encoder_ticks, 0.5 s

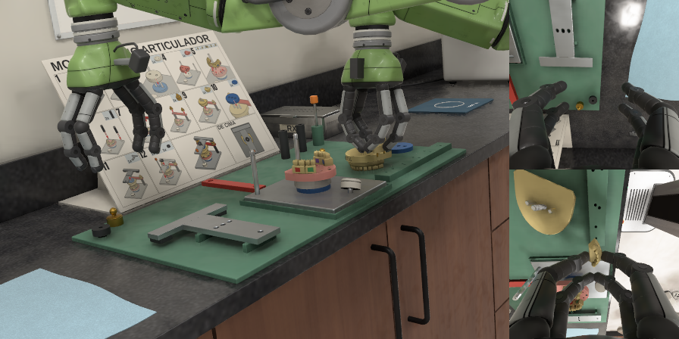R joints -32 -14 54 75 134 142 -21, 406 54 75, -1 17 -99, -100 -3 1, 13, tips 19 -12 146, 18 17 146, -18 5 146, -18 -7 146. L joints 25 23 50 37 124 142 11, 569 421 145, 0 0 -100, -2 100 0, 80, tips 18 48 147, 18 -48 147, -18 -48 147, -18 48 146. Torso joints 809. Base. Camera -199 929 327, 68 -68 -25, -72 -68 -13
1680,1891,2661,2901,3570,3665,1806,13,19,-12,146,18,17,146,-18,5,146,-18,-7,146,2328,2305,2621,2474,3462,3669,2172,80,18,48,147,18,-48,147,-18,-48,147,-18,48,146,809,0,0,2048

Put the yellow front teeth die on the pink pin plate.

1608,2089,2638,2739,3538,3726,1848,0,19,-6,144,18,6,143,-18,-3,142,-18,2,142,2328,2302,2624,2475,3460,3671,2171,81,18,47,146,18,-49,147,-18,-48,147,-18,48,146,809,0,0,2048
